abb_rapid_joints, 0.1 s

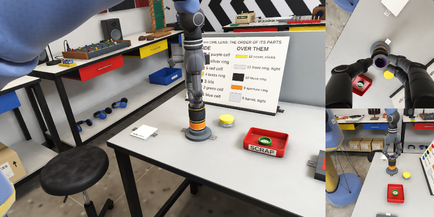R joints -36 119 31 116 -71 17 118, 627 -502 145, 0 1 -100, 95 31 0, 37, tips 0 -30 176, 15 30 178, -15 30 178. Torso joints 563. Camera -87 -674 468, 83 35 -43, 33 -93 -12
MoveAbsJ [-36.3,119.4,30.6,116.4,-70.9,16.7,117.5], vmax, fine, tool0;
g_MoveTo 37.3;
Set_thumb [0.0,-29.8,175.8];
Set_index [15.2,29.9,177.8];
Set_middle [-15.2,30.0,177.6];
Set_torso [563.1];

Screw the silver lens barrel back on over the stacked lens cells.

MoveAbsJ [-36.8,118.9,31.6,116.3,-71.7,16.5,133.8], vmax, fine, tool0;
g_MoveTo 22.7;
Set_thumb [0.0,-9.6,168.9];
Set_index [15.2,13.5,172.6];
Set_middle [-15.2,15.3,173.7];
